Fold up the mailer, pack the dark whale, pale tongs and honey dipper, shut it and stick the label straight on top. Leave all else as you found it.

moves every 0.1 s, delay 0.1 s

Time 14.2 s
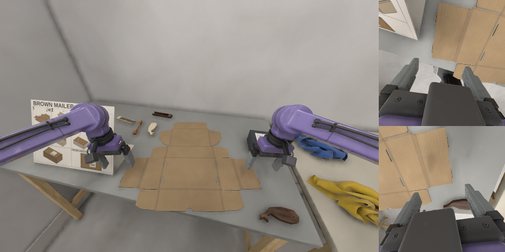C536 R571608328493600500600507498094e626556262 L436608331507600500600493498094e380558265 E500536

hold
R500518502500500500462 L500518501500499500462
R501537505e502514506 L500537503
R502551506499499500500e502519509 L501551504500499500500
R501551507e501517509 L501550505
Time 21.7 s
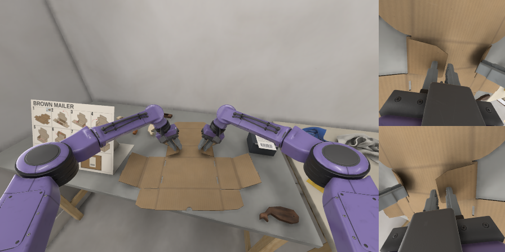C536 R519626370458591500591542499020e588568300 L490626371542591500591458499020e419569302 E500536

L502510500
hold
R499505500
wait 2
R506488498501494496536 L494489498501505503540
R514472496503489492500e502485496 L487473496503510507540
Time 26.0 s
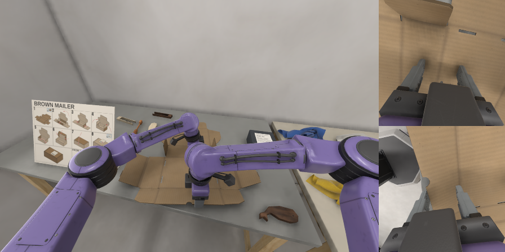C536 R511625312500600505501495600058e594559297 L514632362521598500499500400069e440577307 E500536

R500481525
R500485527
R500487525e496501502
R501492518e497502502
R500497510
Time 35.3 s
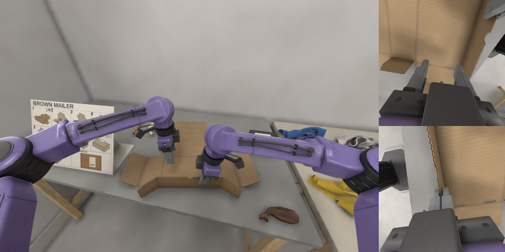C536 R516619322483599500500500600006e604564292 L483607339507600501500501400056e408559295 E500536

L472503434e462496469
L472504434498500504500e464497468
L472505434e467500467
L473509438499500504500e470503468
L477522453e475512475
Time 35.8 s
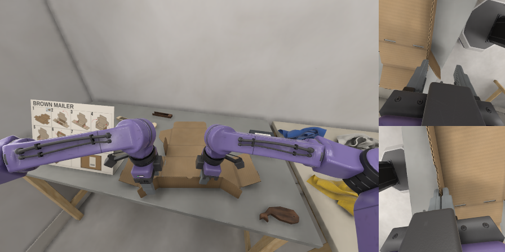C536 R516620322483599500500500600006e604564292 L471609310502600501500501400056e391558281 E500536

L482535474499500502500
R500500500 L484535502
L484524524
L487511539
L493504544
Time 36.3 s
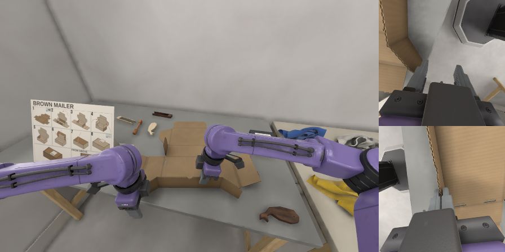C536 R516619322483599500500500600006e604564292 L462620302500600500500500400056e383564274 E500536

L504501544e514502520
L513500541
L522501535
L528501529
L532501517
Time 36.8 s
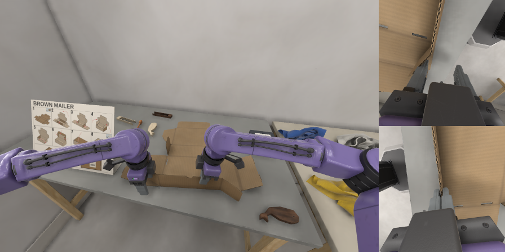C536 R516620322483599500501500600006e604564292 L464621320500600500500500400056e390565282 E500536

L534501506
L533501496e522498517
L530500491
L519499492
L509499495
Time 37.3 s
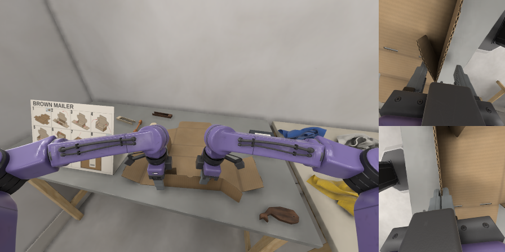C536 R516620322483599500501500600006e604564291 L478622323499600500500500400056e401562291 E500536

hold
hold
hold
hold
hold
hold
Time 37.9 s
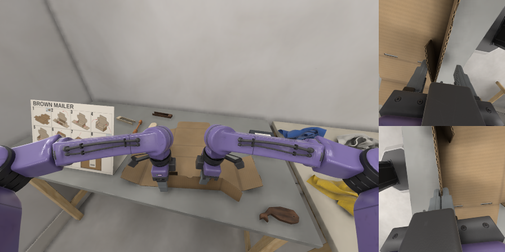C536 R516620322483599500500500600006e604564292 L480621322500600500500500400056e402562292 E500536

R500499499
hold
hold
hold
R500499500500500501540 L500500500500500500460
R500499500500500501540 L500501500500500500460
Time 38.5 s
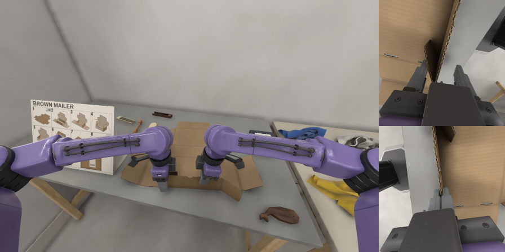C536 R516619321483599500500500600006e604564291 L480621322500600500500500400056e402562292 E500536

R500500500500500500538 L500501500500500500460
L500500500500500500491
L500500500500500500493
L500500500500500500494
R500497499 L500500500500500500494
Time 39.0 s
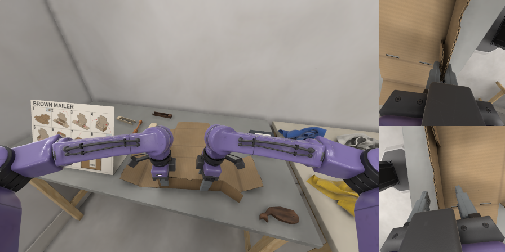C536 R516619321483599500500500600056e604564291 L480621322500600500500500400012e402562292 E500536

R502481497500503500500
R506466492500505499500
R521467478500505496500e515480482
R537482463499503492500e526486474
R550495453499501490500e534493467
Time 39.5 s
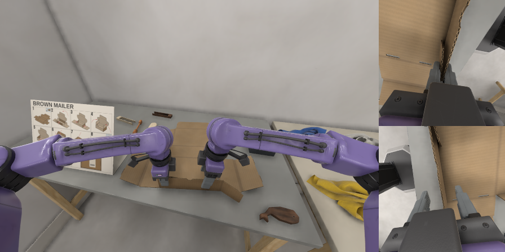C536 R518611318484599501505500600056e606558288 L480622322500600500500500400012e402562292 E500536

R553501451499500489500e535496464
R548513457499500490500
R539525467499500492500
R530533487
R523532507 L500500500
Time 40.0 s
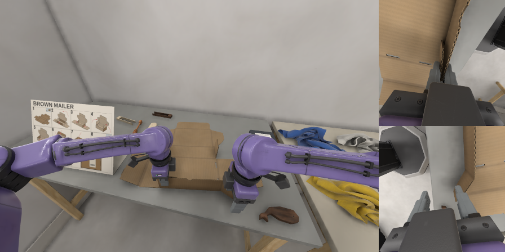C536 R539613300498600501506499600056e620558274 L480622322500600500500500400012e402562292 E500536

R518522527
R512510539e498510507
R502502545e488504517
R492500544e481500524
R481500538e476497528
